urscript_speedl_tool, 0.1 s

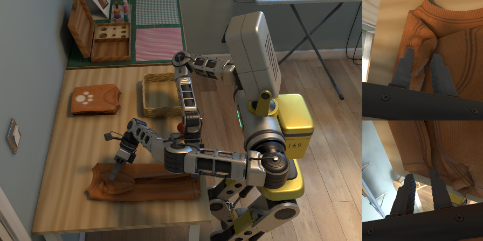R 51 1228 902, 5 70 -72, -3 72 70, 22. L -259 1222 887, -46 69 -56, -2 62 78, 25. Base. Camera 1271, 0 72 69, 100 0 0

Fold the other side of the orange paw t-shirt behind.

speedl(in_tool([0.001, -0.001, -0.044, -0.20, 0.03, -0.02]), a=5) # right
rq_move(203) # right
speedl(in_tool([0.014, 0.005, -0.049, -0.17, -0.01, -0.08]), a=5) # left
rq_move(189) # left
set_base([0.000, 0.000, 0.00])
